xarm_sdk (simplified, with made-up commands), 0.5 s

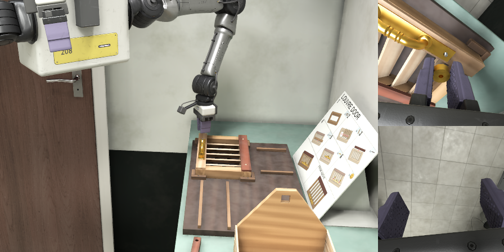R 502 -251 631, 13 6 -99, 93 -36 10, 94. L 95 460 120, 1 0 -100, -96 29 -1, 20. Base. Camera 1348 -591 840, -72 56 -40, 61 79 2
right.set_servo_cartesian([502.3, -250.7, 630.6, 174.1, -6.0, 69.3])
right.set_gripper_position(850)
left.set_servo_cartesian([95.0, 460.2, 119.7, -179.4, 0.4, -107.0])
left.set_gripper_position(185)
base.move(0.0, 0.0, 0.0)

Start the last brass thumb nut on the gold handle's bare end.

right.set_servo_cartesian([502.7, -250.7, 630.4, 174.1, -6.0, 69.3])
left.set_servo_cartesian([88.8, 460.6, 104.8, -179.5, 0.4, -104.9])
left.set_gripper_position(0)
